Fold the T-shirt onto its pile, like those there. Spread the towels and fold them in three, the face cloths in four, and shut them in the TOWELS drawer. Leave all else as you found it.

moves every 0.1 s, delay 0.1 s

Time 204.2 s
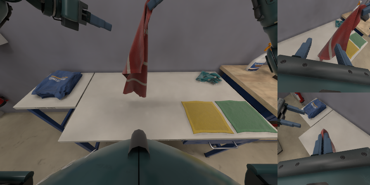C545 R514505360431561539549500587003e598522306 L472518355564546561569500428064e388535288 E500546

R497496495499493497500 L463517479501512498500
R497497495499492497500 L463520480501513498500
R497496495499492497500 L465524482501514498500
R496496495499492497500 L467528486501515497500
R497497495499491497500 L475535492501515497500
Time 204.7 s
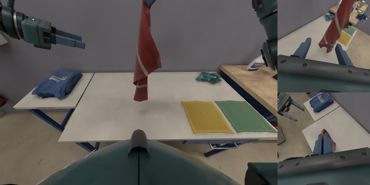C545 R512503357430566527536500593003e593519307 L452529344579542545550500413068e376543266 E500546

R498497495499490497500 L483540498502515496503
R498497496499491497500 L489544501502514496500
R498498497499492498500 L491545503502512496500e502512501
R498499497500493498500 L494543504501510496500
R499499497500495499500 L496537504501508497500
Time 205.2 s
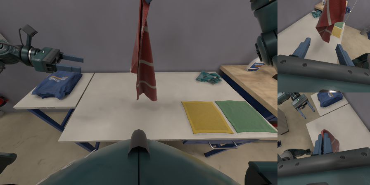C545 R511502355430570515521500598003e588516309 L444551344590534526527500404071e374549259 E500546

R499499498500496499500 L499530504501506498500
R500499499500497499500 L500521503500504499500
L500511502500502499500
hold
hold
